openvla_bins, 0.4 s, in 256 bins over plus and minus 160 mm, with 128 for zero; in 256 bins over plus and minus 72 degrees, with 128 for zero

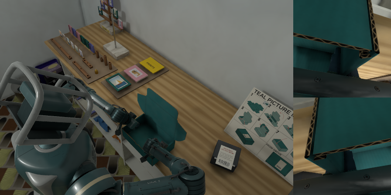R 100 289 1190, 39 33 86, -67 -55 51, 9. L -58 152 1309, 41 31 86, -67 -54 51, 9. Base. Camera 1941, 0 -68 -73

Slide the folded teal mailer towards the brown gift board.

128 128 128 128 128 128 0 128 137 138 128 128 128 16 128 128 128
